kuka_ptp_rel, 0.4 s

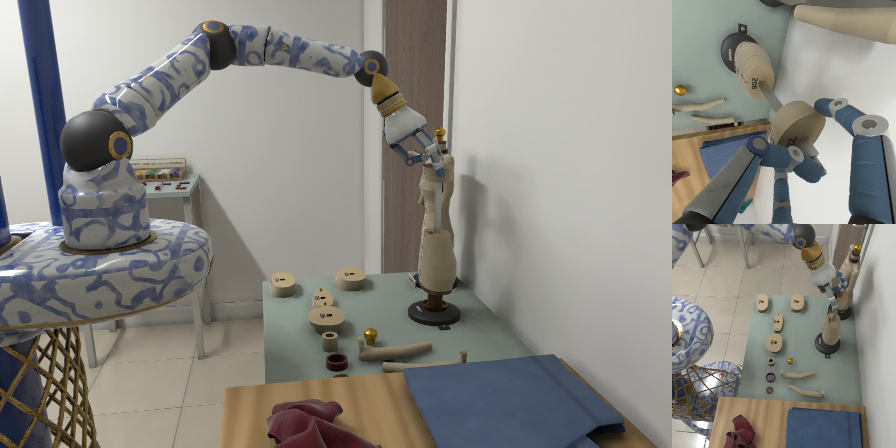R joints -57 57 -66 78 46 47 12, 690 159 333, 48 -17 -86, 81 -27 51, 69, tips 0 29 102, 45 20 147, -46 21 147. Torso joints 590. Base. Camera 331 -967 533, 13 96 -26, 99 -14 -2

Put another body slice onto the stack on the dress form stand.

PTP_REL {A1 -1.46, A2 4.99, A3 3.65, A4 6.19, A5 5.87, A6 -12.28, A7 -2.44}
GRIP(54.5)
